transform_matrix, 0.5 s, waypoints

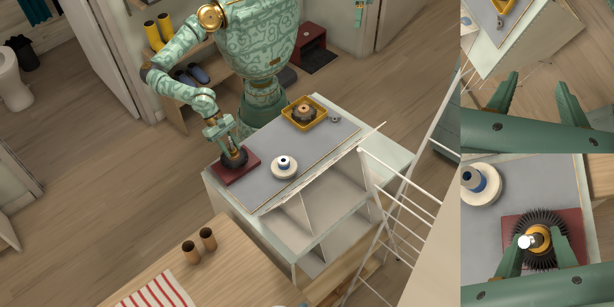R 517 -446 1009, 51 9 -86, 18 -98 0, 36. L 396 237 1145, 33 -38 -87, -56 66 -50, 52. Base. Camera 1413 -801 2113, -61 23 -76, 52 84 -15
right matrix: 0.844 0.177 0.506 0.517 0.153 -0.984 0.089 -0.446 0.514 0.002 -0.858 1.009; gripper: 0.036
left matrix: -0.762 -0.558 0.327 0.396 -0.647 0.661 -0.380 0.237 -0.004 -0.501 -0.865 1.145; gripper: 0.052
base: 0.000 0.000 0.000

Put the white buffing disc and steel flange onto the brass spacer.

right matrix: 0.845 0.177 0.505 0.505 0.154 -0.984 0.089 -0.447 0.513 0.003 -0.858 1.017; gripper: 0.049
